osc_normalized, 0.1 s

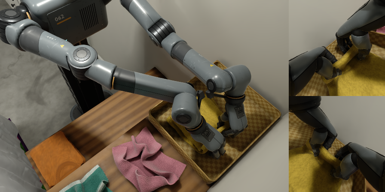R 788 94 1230, 2 15 -99, 98 21 5, 36, tips 16 21 124, 26 73 125, 6 74 124, -15 73 121. L 787 169 1223, -9 -14 -99, -98 21 6, 3, tips 16 -34 124, 24 -53 125, 6 -54 125, -13 -49 122. Base. Camera 826 -260 2010, -37 33 -87, 64 77 2

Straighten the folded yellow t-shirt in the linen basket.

[-0.007, -0.005, -0.005, 0.000, 0.000, 0.000, 0.39, -0.006, -0.024, 0.006, 0.000, 0.000, 0.000, 0.000, 0.000, 0.000, -0.006, 0.017, 0.000, 0.000, 0.000, 0.000, 0.000, 0.000, 0.000, 1.00, 0.000, 0.000, 0.000, 0.000, 0.000, 0.000, 0.000, 0.000, 0.000, 0.000, 0.000, 0.000, 0.000, 0.000, 0.000]
